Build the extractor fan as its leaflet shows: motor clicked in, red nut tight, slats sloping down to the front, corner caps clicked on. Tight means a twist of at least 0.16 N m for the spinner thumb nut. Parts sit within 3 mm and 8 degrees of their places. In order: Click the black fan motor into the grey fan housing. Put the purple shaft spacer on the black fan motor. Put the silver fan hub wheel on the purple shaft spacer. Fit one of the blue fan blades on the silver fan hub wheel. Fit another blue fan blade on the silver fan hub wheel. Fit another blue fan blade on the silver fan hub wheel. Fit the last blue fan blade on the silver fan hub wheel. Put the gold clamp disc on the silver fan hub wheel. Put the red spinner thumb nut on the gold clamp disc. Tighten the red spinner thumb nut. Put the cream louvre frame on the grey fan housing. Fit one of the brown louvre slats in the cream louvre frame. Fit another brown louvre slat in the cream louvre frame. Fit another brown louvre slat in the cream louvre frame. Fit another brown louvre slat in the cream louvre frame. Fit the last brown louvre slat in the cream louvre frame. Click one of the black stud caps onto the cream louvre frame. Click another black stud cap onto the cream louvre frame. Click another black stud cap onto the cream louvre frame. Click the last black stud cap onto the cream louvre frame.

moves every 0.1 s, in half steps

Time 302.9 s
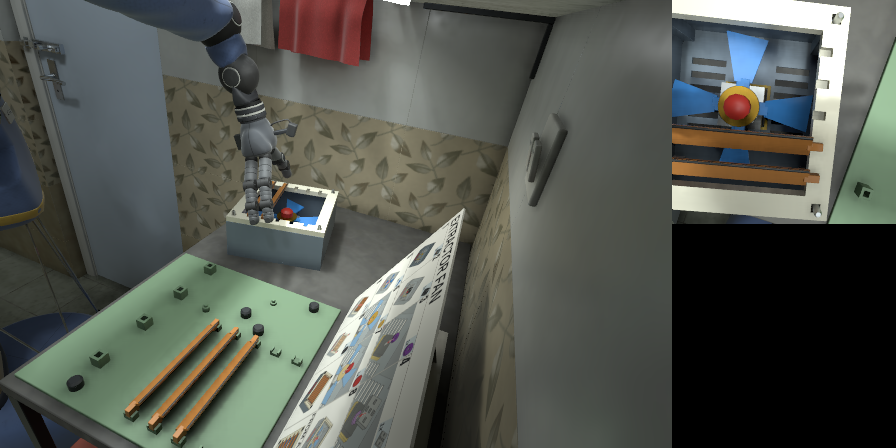C530 R477596435531595495489499401152t500382657i515617661m485618660e398481353

R502498401497506500500e440486460
R501498400497508500500e443494458
R500502398500508500500e447512451
R501504397500506500500e450516451
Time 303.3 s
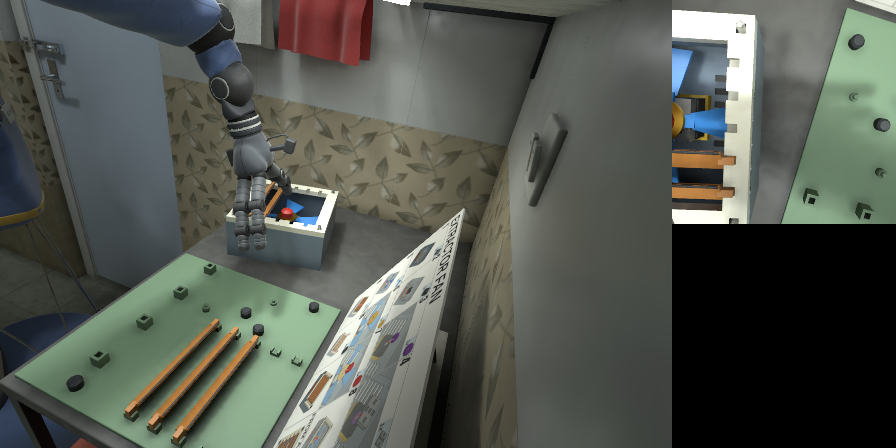C530 R478597413530595494484499401152t500381657i515617661m485619660e384481342

R501504397497506500500
R501506397497508500500
R500510401497508500500
R500514401497506500500
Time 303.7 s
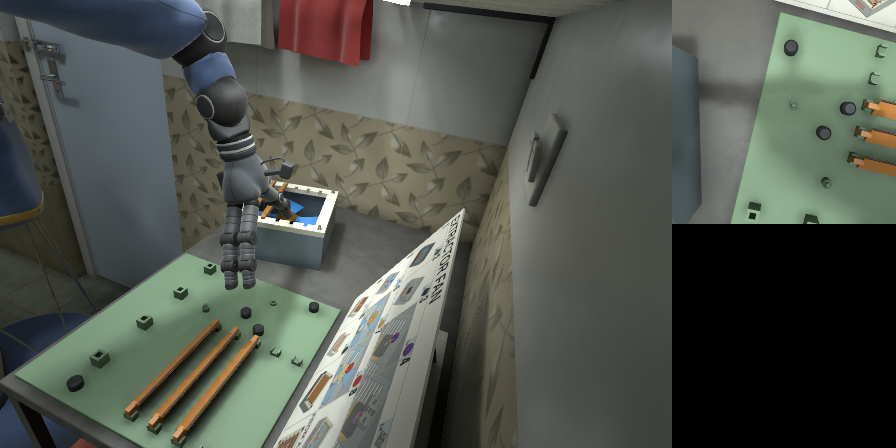C530 R479600390529595492479498402152t500381657i515617661m485619660e373482333

R501518400499506499500
R502522401499506499500
R501524402499506499500
R499526404499506499500
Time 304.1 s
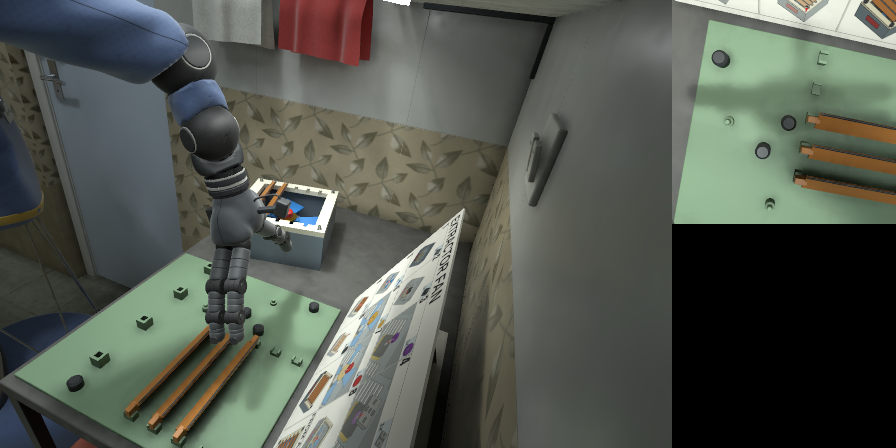C530 R480606367529595491475498403152t500381657i515617661m485619660e365484328

R501526402497508500500
R501526405497508500500
R499526409499506499500
R499522418499504499500
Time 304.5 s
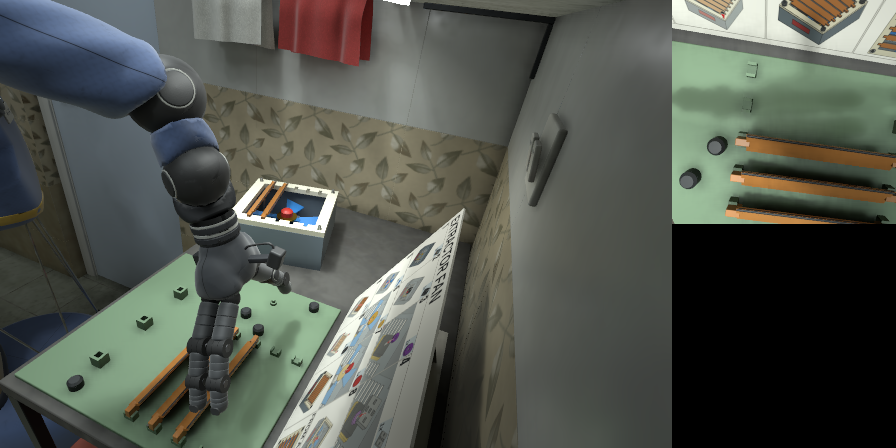C530 R481612347529595489471498404152t500381657i515617661m485619660e360486325

R500518431499504499500
R500512450499504499500
R499506467
R498502483
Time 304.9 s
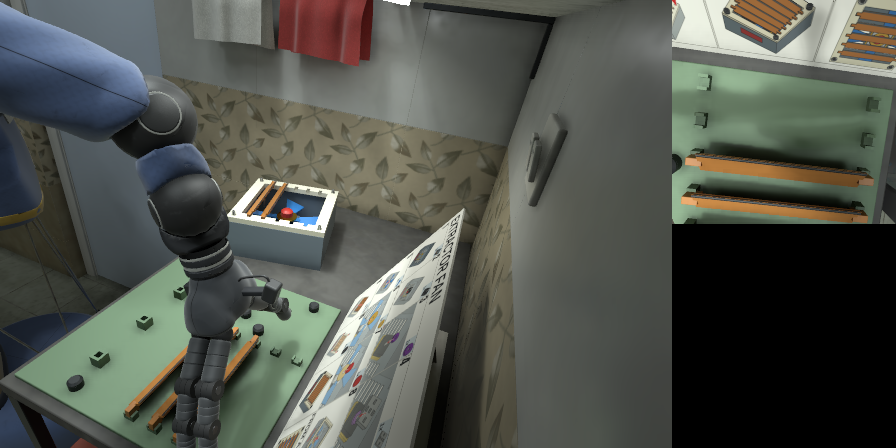C530 R481615337529595488469498405152t500381657i515617661m485619660e359487324

hold
R500498500
R499498501500502500500
R499496501
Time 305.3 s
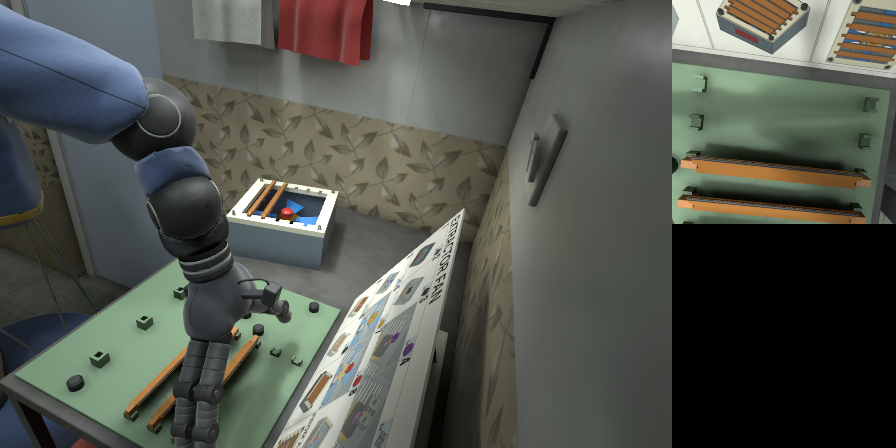C530 R481616336528595488468498405152t500381657i515617661m485619660e359487324

hold
hold
hold
R489496505
R476496509
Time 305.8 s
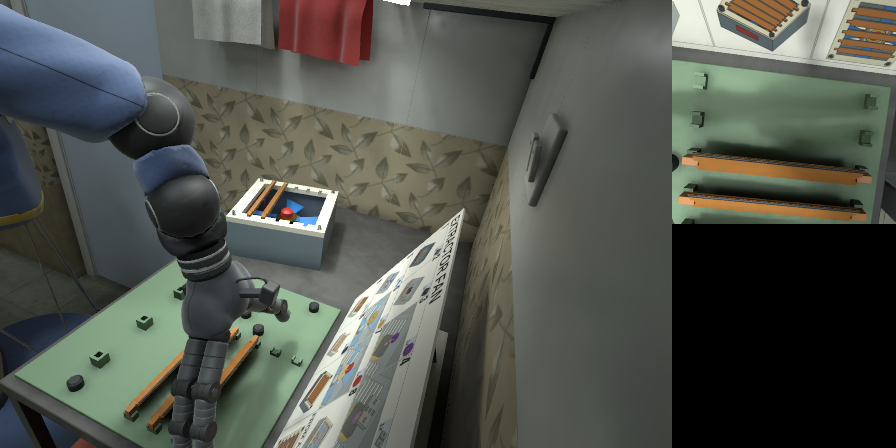C530 R480616336528595488468498405152t500381657i515617661m485619660e358487324

R464496515e482502492
R460496519e479502492
R466498513e485502495
R477500508
